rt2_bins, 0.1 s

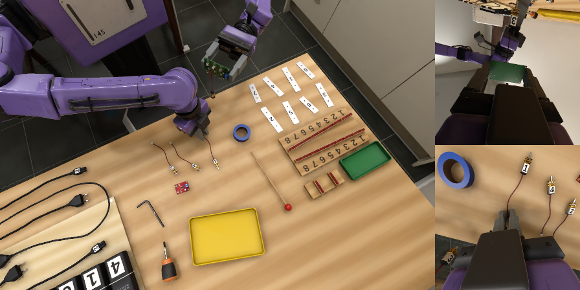R 532 20 25, 20 6 -98, 32 -95 0, 12. L 464 139 168, 37 -93 0, 93 37 0, 74. Camera 770 -75 634, -28 17 -95, 59 80 -3

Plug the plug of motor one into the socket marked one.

0 128 128 126 128 128 128 223 128 128 128 128 128 128 82
